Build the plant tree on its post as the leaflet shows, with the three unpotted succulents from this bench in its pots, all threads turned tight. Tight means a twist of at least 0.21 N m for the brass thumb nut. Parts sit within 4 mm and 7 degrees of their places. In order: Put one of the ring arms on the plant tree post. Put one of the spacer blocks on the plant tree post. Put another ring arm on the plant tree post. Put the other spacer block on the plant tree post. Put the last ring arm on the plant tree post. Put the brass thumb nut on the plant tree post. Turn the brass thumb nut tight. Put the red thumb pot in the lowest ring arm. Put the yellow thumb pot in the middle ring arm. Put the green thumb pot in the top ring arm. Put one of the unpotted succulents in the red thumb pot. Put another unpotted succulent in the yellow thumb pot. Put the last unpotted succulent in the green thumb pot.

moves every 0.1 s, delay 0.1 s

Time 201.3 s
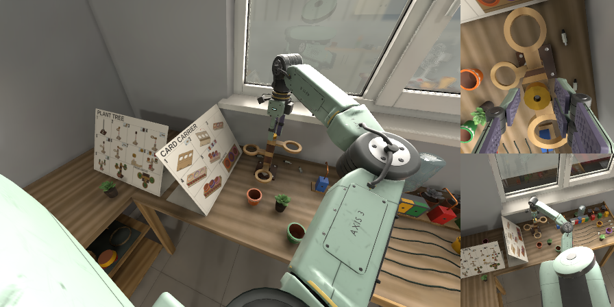C539 R545590386501600500548500588043e569554303

R500500500500441500500
R500500500500440500500e499497501
R500500500500440500500
R501499500500440500500
R500500500499439500500
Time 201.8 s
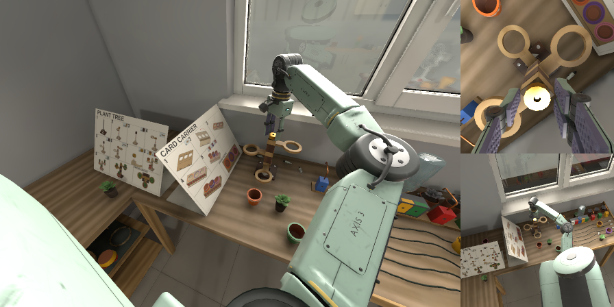C539 R545589386500600500443500582043e569555304

R500500500500440500500
R499500500500439500500
R500500500500444500478
R500500500500464500500
R500500500
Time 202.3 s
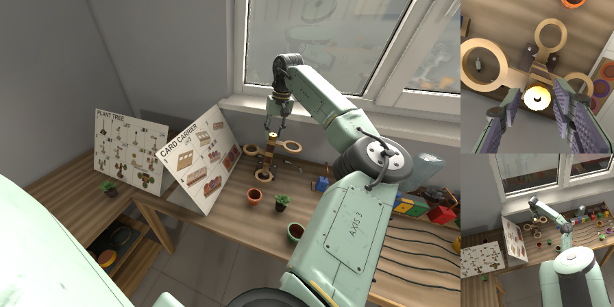C539 R545589386500600500400500492040e569557304

hold
hold
hold
hold
hold
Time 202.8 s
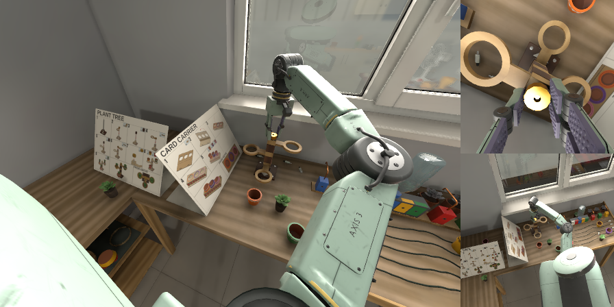C539 R545589386500600500401500487031e569557304

R500500500500524499500
R500500500500549499500
R500500500500558500500
R500500500500560500500
R500500500500561499500
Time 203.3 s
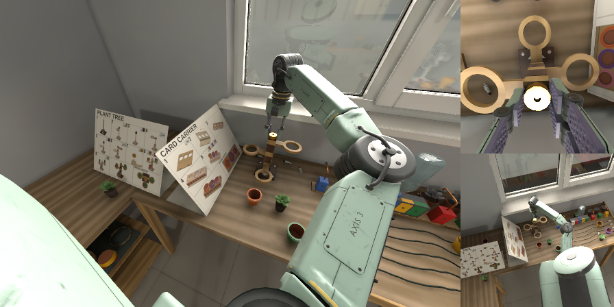C539 R544589386500600500415500553030e569556304

R500500500500559500500
R500500500500559500500
R500500500500560500500
R500500500500561500500
R500500500500560500500
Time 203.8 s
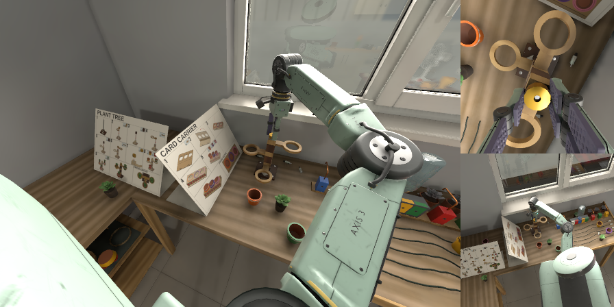C539 R544590386500600500509500600030e569553303

R500500500500560500500
R500500500500561500500
R500500500500559500500
R500500500500560500500
R500500500500561500500
